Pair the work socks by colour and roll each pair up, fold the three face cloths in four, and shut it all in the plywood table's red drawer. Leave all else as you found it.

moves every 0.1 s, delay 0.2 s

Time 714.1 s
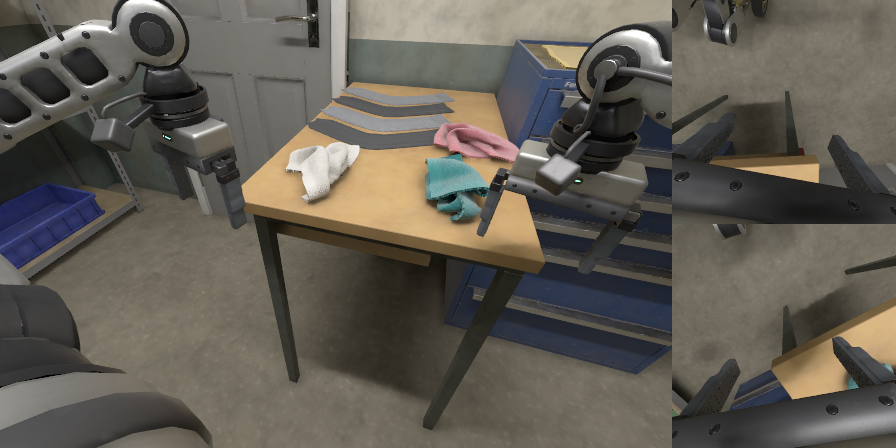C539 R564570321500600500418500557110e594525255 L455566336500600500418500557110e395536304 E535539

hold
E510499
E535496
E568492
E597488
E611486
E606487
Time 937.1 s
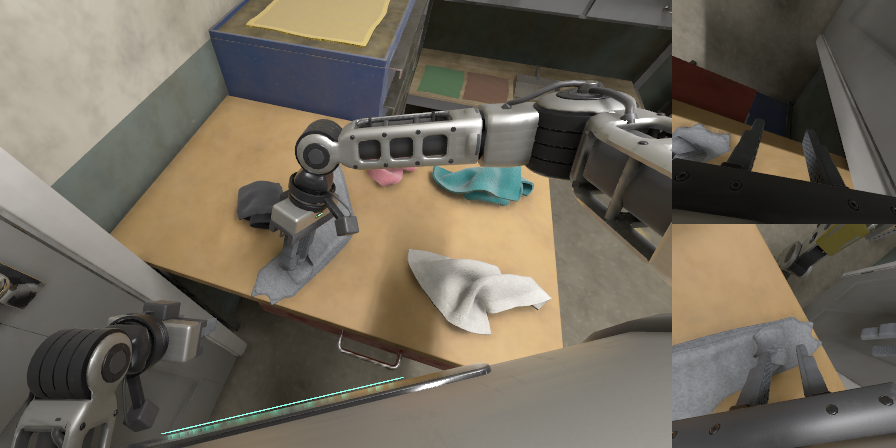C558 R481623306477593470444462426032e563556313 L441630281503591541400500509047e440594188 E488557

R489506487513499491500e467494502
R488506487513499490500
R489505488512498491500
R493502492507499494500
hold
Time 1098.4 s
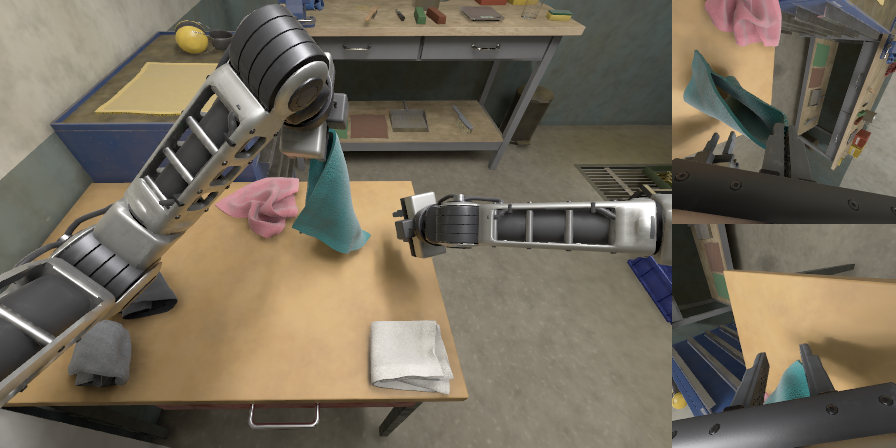C549 R534624355481574564521567429037e601551288 L495564350510571570511429570003e437571293 E500549

hold
hold
hold
hold
hold
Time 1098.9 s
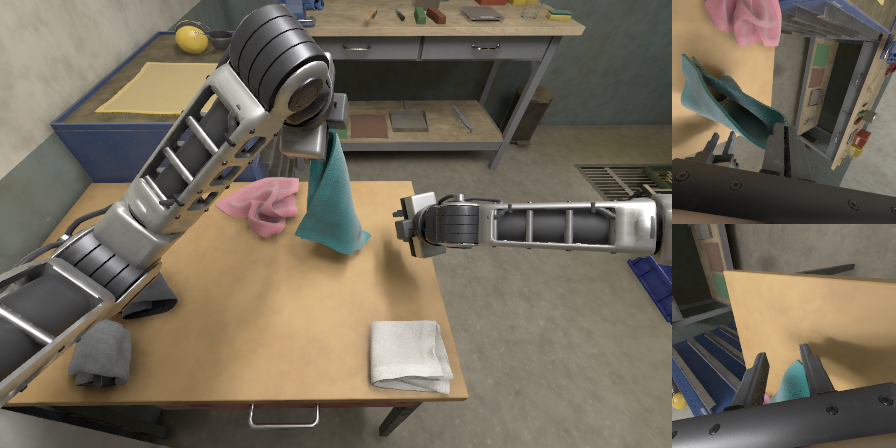C549 R534624355481574564521567429037e601551288 L495564350510571570511429570003e437571293 E500549

hold
hold
hold
hold
hold
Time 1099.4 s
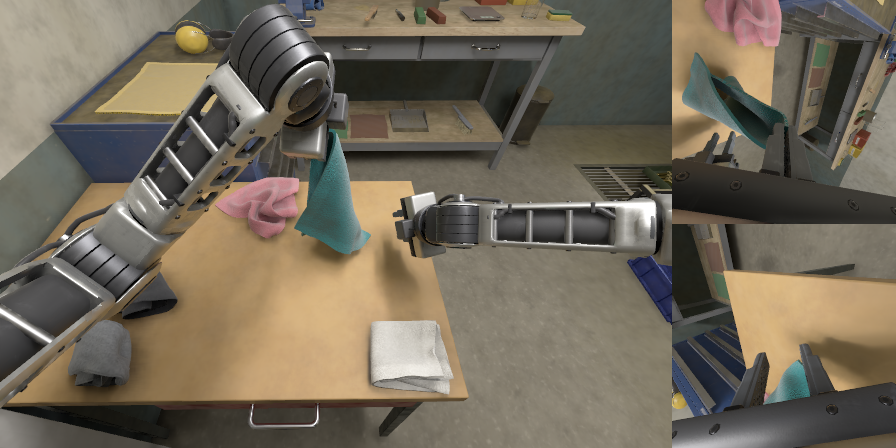C549 R534624355481574564521567429037e601551288 L495564350510571570511429570003e437571293 E500549

hold
hold
hold
hold
hold
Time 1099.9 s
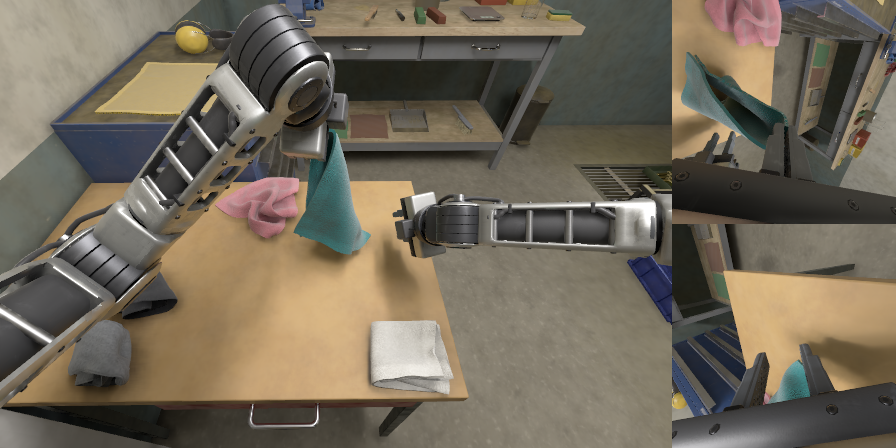C549 R534624355481574564521567429037e601551288 L495564350510571570511429570003e437571293 E500549

hold
hold
hold
hold
hold
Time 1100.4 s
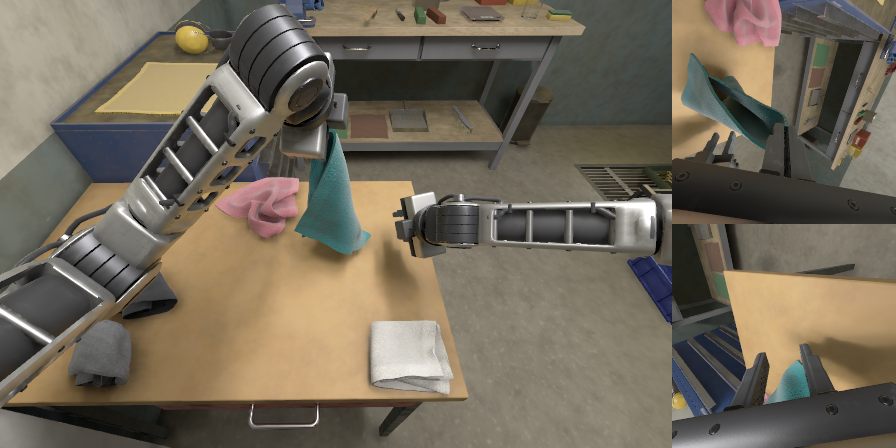C549 R534624355481574564521567429037e601551288 L495564350510571570511429570003e437571293 E500549

hold
hold
hold
hold
hold
